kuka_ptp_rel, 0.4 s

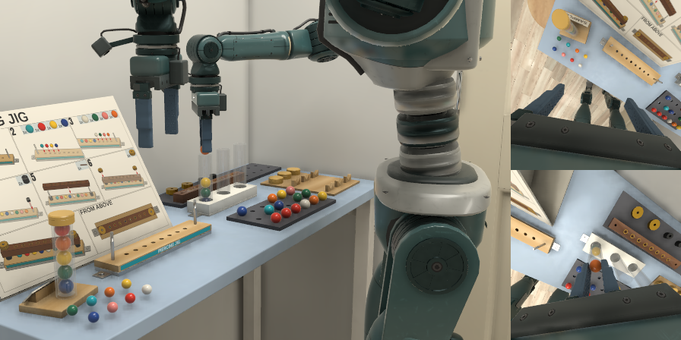R joints 52 55 -63 103 69 -89 19, 438 -285 150, -1 0 -100, 39 -92 -1, 20. L joints 107 35 -115 114 -83 71 -105, 399 122 250, 0 0 -100, 0 -100 0, 110. Torso joints 506. Base. Camera 48 1101 431, 19 -95 -23, -98 -20 0

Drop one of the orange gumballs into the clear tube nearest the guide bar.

R: PTP_REL {A1 -0.21, A2 -0.07, A3 -0.11, A4 -0.23, A5 -0.16, A6 0.25, A7 -0.10}
R: GRIP(35.6)
